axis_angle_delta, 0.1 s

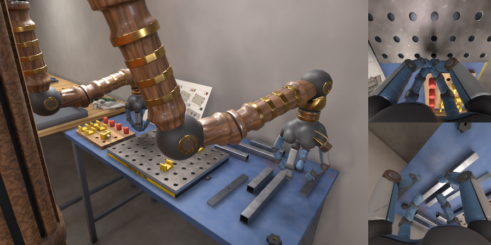R 575 -488 1005, 0 0 -100, 0 100 0, 59, tips 0 -40 179, 39 0 179, 0 40 179, -40 0 179. L 533 257 938, 0 0 -100, -71 -70 0, 6, tips 0 12 179, 11 0 180, 0 -13 180, -13 0 179. Base. Camera -163 -663 1454, 69 61 -39, 67 -74 1

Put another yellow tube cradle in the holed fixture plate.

right position: 0.0 0.0 0.0; rotation: -0.60 -0.79 -0.09 0.1; gripper: 6.0; thumb: 0.0 0.0 0.0; index: 0.0 0.0 0.0; middle: 0.0 0.0 0.0; ring: 0.0 0.0 0.0
left position: -0.3 0.3 0.1; rotation: 0.03 0.04 -1.00 0.5; gripper: 1.3; thumb: 0.0 0.7 0.0; index: 0.8 0.0 -0.1; middle: 0.0 -0.5 0.0; ring: -0.5 0.0 0.0
base: 0.0 0.0 0.0
